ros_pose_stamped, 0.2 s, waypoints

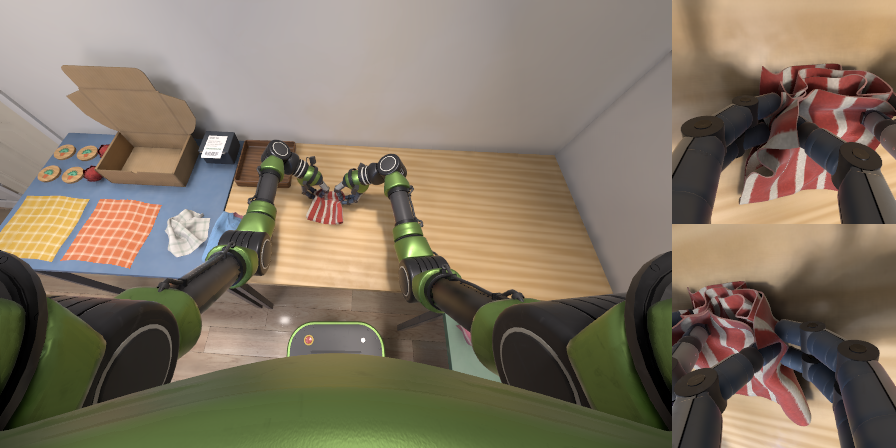R 606 -29 31, 0 34 -94, -21 -92 -33, 0, tips 0 -10 145, 12 2 145, -12 3 146. L 626 59 27, -1 -28 -96, -21 -94 27, 0, tips 0 3 144, 12 -10 148, -12 -16 143. Base. Head 0 63. Camera 99 0 828, 45 0 -89, 0 -100 0
right_pose: {position: {x: 0.6065, y: -0.0294, z: 0.0309}, orientation: {x: -0.980, y: 0.105, z: 0.018, w: 0.170}}
right_gripper: {position: 0.0000}
right_thumb: {thumb_x: 0.0000, thumb_y: -0.0102, thumb_z: 0.1451}
right_index: {index_x: 0.0115, index_y: 0.0021, index_z: 0.1455}
right_middle: {middle_x: -0.0115, middle_y: 0.0026, middle_z: 0.1463}
left_pose: {position: {x: 0.6258, y: 0.0587, z: 0.0273}, orientation: {x: 0.984, y: -0.105, z: 0.012, w: 0.140}}
left_gripper: {position: 0.0000}
left_thumb: {thumb_x: 0.0000, thumb_y: 0.0028, thumb_z: 0.1444}
left_index: {index_x: 0.0115, index_y: -0.0101, index_z: 0.1485}
left_middle: {middle_x: -0.0115, middle_y: -0.0162, middle_z: 0.1432}
base: {forward: 0.0000, left: 0.0000, turn_left: 0.000}
head: {pan: 0.001, tilt: 1.099}

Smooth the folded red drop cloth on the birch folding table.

right_pose: {position: {x: 0.6057, y: -0.0294, z: 0.0471}, orientation: {x: -0.981, y: 0.107, z: 0.004, w: 0.163}}
right_thumb: {thumb_x: 0.0000, thumb_y: 0.0188, thumb_z: 0.1277}
right_index: {index_x: 0.0115, index_y: -0.0181, index_z: 0.1335}
right_middle: {middle_x: -0.0115, middle_y: -0.0208, middle_z: 0.1329}
left_pose: {position: {x: 0.6240, y: 0.0625, z: 0.0425}, orientation: {x: 0.981, y: -0.106, z: 0.023, w: 0.160}}
left_thumb: {thumb_x: 0.0000, thumb_y: -0.0242, thumb_z: 0.1254}
left_index: {index_x: 0.0115, index_y: 0.0211, index_z: 0.1323}
left_middle: {middle_x: -0.0115, middle_y: -0.0070, middle_z: 0.1397}
